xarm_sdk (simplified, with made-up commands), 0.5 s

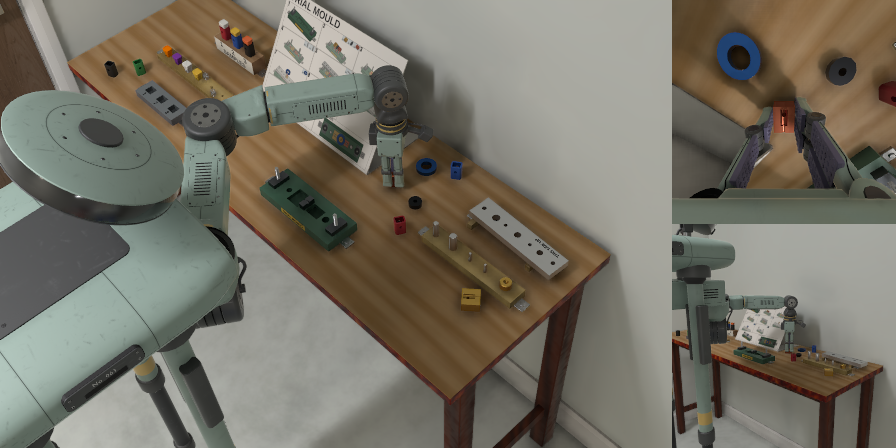R 767 111 30, 0 0 -100, -77 -63 0, 26. Base. Camera -108 -880 1437, 37 53 -76, 75 -66 -9
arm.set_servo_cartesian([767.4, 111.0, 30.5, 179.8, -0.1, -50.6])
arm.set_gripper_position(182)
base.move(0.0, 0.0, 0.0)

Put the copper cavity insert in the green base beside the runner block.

arm.set_servo_cartesian([699.7, 126.6, 74.0, 180.1, -0.2, -66.6])
arm.set_gripper_position(1)
